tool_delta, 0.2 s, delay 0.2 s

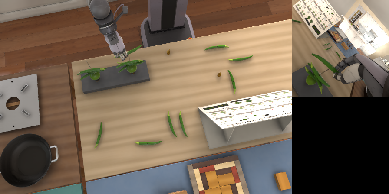R -121 880 465, 9 100 -2, 37 -5 -93, 7, tips 12 30 104, 19 49 105, 6 49 105, -9 36 47. Base. Camera 1109, -3 95 31, 100 3 0

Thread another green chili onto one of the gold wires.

R496496560500500500493t500514495i499493498m499494497r500500500 B500500500
